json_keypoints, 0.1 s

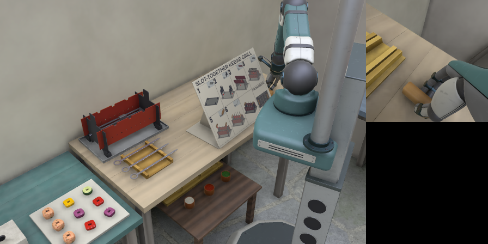R 309 -536 23, 35 24 -91, -23 -92 -33, 19, tips 15 28 124, 21 62 125, 4 62 125. Base. Camera -146 1130 1042, 40 -70 -59, -88 -48 -2
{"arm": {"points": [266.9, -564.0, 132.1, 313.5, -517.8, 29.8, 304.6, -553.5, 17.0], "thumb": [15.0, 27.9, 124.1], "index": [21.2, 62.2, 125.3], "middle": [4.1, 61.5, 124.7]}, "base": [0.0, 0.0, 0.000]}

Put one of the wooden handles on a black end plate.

{"arm": {"points": [266.8, -564.2, 136.3, 311.8, -524.7, 31.6, 306.4, -546.7, 23.8], "thumb": [15.9, 34.3, 122.4], "index": [20.9, 57.4, 124.0], "middle": [4.1, 60.4, 124.3]}}
